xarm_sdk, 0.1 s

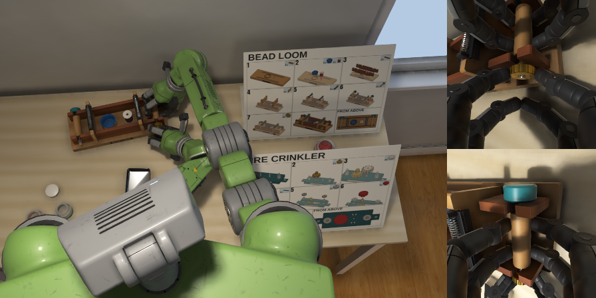R 622 78 47, -8 49 -87, 15 -85 -50, 15, tips 18 -16 145, 18 16 146, -18 15 145, -18 -16 145. L 548 73 38, 57 57 -59, 14 -78 -61, 24, tips 19 20 146, 18 -19 147, -18 -7 143, -18 6 143. Base. Camera -89 -91 1469, 37 -2 -93, -6 -100 0
right.set_servo_cartesian([621.9, 78.0, 47.0, -150.1, -0.2, 10.0])
right.set_gripper_position(104)
right.move_thumb(18.4, -15.8, 145.2)
right.move_index(18.4, 15.6, 145.5)
right.move_middle(-18.4, 15.3, 145.3)
right.move_ring(-18.4, -16.1, 145.3)
left.set_servo_cartesian([547.6, 73.1, 37.6, -134.0, -31.4, -18.4])
left.set_gripper_position(159)
left.move_thumb(18.6, 20.4, 145.8)
left.move_index(18.4, -19.1, 146.5)
left.move_middle(-18.4, -6.7, 143.1)
left.move_ring(-18.4, 6.4, 142.9)
base.move(0.0, 0.0, 0.0)

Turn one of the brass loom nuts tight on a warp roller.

right.set_servo_cartesian([620.0, 77.8, 42.4, -150.3, 0.1, 9.9])
right.set_gripper_position(3)
right.move_thumb(18.4, 4.4, 136.0)
right.move_index(18.9, -11.9, 132.0)
right.move_middle(-17.4, -12.7, 131.3)
right.move_ring(-17.4, 12.9, 130.4)
left.set_servo_cartesian([547.9, 73.6, 38.4, -131.9, -30.3, -19.4])
left.set_gripper_position(178)
left.move_thumb(18.6, 22.8, 145.7)
left.move_index(18.4, -20.5, 146.6)
left.move_middle(-18.4, -9.0, 143.2)
left.move_ring(-18.4, 8.7, 143.0)
